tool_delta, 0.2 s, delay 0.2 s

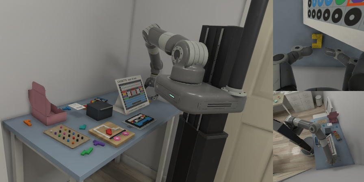R 170 495 1503, -6 100 4, -86 -7 50, 29, tips 0 -27 158, 30 125 157, 0 25 161, -30 125 157. Base. Camera 527, 4 29 96, 99 -13 0

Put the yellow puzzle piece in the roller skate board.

R499497519500500500499t500500500i500500500m500500500r500500500 B500500500
